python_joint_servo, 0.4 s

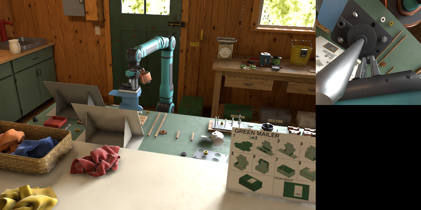R joints 12 -4 96 0 88 -63, 608 -118 282, 0 0 -100, -77 64 0, 12. Base. Camera 2325 428 967, -89 -20 -41, -22 97 2
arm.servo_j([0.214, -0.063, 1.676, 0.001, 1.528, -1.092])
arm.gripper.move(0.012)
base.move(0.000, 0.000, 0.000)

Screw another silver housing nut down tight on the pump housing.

arm.servo_j([0.220, -0.060, 1.673, 0.004, 1.526, -0.226])
arm.gripper.move(0.007)
